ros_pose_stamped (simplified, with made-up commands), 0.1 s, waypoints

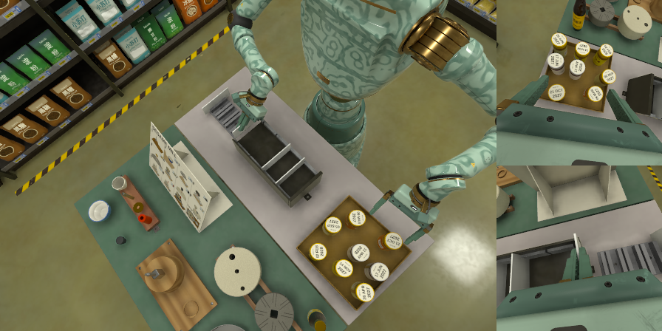R 460 -99 149, 66 0 -75, 0 -100 0, 3. L 359 488 237, 60 5 -80, 8 -100 1, 110. Base. Camera 656 395 1173, -11 -33 -94, -76 64 -13
right_pose: {position: {x: 0.4600, y: -0.0985, z: 0.1488}, orientation: {x: -0.935, y: 0.000, z: -0.355, w: 0.001}}
right_gripper: {position: 0.0029}
left_pose: {position: {x: 0.3588, y: 0.4884, z: 0.2365}, orientation: {x: -0.948, y: -0.041, z: -0.315, w: 0.010}}
left_gripper: {position: 0.1100}
base: {forward: 0.0000, left: 0.0000, turn_left: 0.000}

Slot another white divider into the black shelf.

right_pose: {position: {x: 0.4611, y: -0.0350, z: 0.1476}, orientation: {x: -0.935, y: 0.000, z: -0.356, w: 0.001}}
right_gripper: {position: 0.0000}
left_pose: {position: {x: 0.3593, y: 0.4886, z: 0.2370}, orientation: {x: -0.948, y: -0.041, z: -0.315, w: 0.010}}
base: {forward: 0.0003, left: 0.0003, turn_left: -0.001}
